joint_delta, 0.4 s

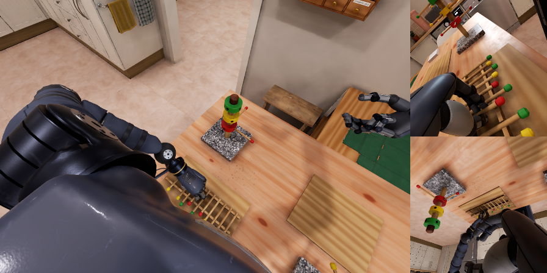R joints 77 32 -73 62 131 -94 113, 564 -80 417, -29 96 0, -30 -9 -95, 42, tips 15 18 125, 24 76 126, 7 75 125, -9 40 66, -21 39 59. L joints 16 66 -81 112 102 -21 -86, 210 169 45, 0 -19 -98, 2 98 -19, 3, tips 15 -38 124, 23 -56 126, 6 -56 125, -10 -40 59, -21 -40 54. Torso joints 806. Base. Head 38 59. Camera 104 42 762, 41 32 -86, 61 -79 0

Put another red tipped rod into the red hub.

Rt500499499i500501500r500500500l500500500 L510519497531474499538497t502489496i499506498m500505498r499498496l500499499 B500500500
